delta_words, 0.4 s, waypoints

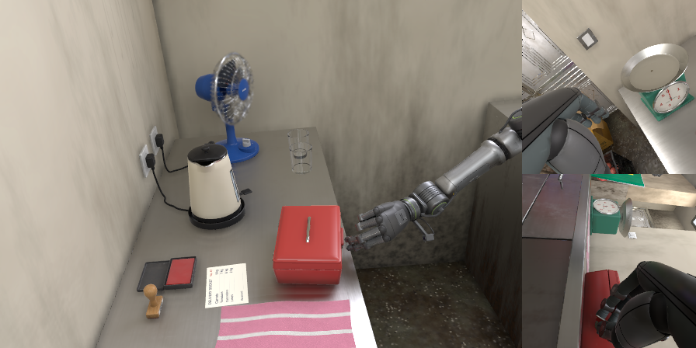R 168 761 968, -90 41 12, -29 -38 -88, 0, tips 20 47 147, 28 63 150, 7 61 147, -11 48 71, -25 48 64. L 157 360 32, 0 100 0, 100 0 0, 114, tips 18 13 147, 25 -124 148, 5 -124 149, -15 -125 145, -33 -123 122. Camera 802, -5 48 87, 100 10 0

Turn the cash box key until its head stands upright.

R left 2 near 3 tipaway 33 ccw 15 tipright 5 open 1t499518493i497489495m500494498r499501496l500501497 L left 1
